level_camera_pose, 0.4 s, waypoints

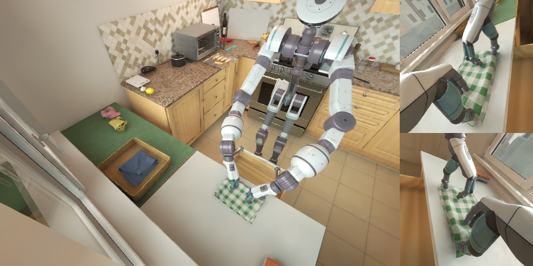R 175 1076 603, 0 100 -2, 12 -2 -99, 49, tips 20 22 153, 30 92 154, 6 91 154. L 300 1076 485, -3 100 -1, 99 3 12, 50, tips 20 -21 153, 30 -91 155, 6 -91 154. Base. Camera 1859, -3 71 70, 100 4 0
R544769401500600498512498401049t500500500i500500500m500500500 L575769371497600499599503512050t500500500i500500500m500500500 B500500500

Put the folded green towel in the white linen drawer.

R544770400501600498512498401038t501505500i500493500m500492500 L574770372497600500599503512042t502499500i500508500m500507500
